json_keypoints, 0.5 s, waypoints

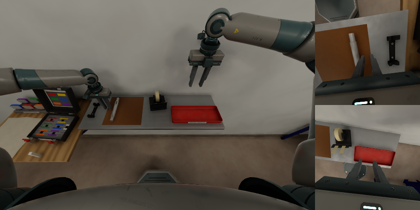R 561 -199 1143, 0 0 -100, 0 -100 0, 42. L 580 355 913, 0 0 -100, -1 100 0, 22. Base. Head 0 52. Camera 131 2 1508, 62 0 -79, 0 -100 0
{"right": {"points": [561.5, -198.9, 1262.9, 561.2, -168.1, 1142.9, 561.2, -230.5, 1143.0]}, "left": {"points": [579.8, 355.8, 1033.1, 579.5, 376.1, 913.0, 579.9, 334.5, 913.2]}, "base": [0.0, 0.0, 0.000], "head": [0.000, 0.900]}

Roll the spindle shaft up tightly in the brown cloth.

{"right": {"points": [561.8, -200.2, 1262.5, 561.4, -169.4, 1142.4, 561.4, -231.8, 1142.6]}, "left": {"points": [580.0, 354.8, 1014.6, 580.0, 375.5, 894.6, 580.4, 333.9, 894.7]}, "base": [0.0, -0.1, 0.000]}
